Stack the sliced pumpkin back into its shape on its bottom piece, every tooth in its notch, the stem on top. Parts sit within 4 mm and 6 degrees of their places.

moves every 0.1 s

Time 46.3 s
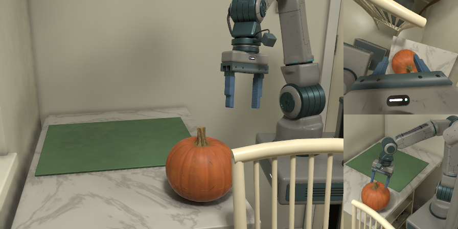C519 R540582491496596471413482453070e585508583

hold
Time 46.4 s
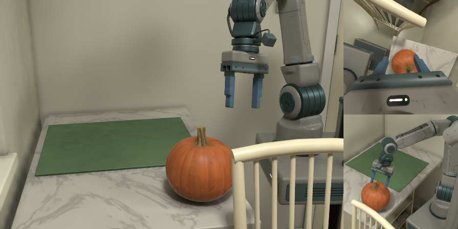C519 R540582491496596471413482453070e585508583

done
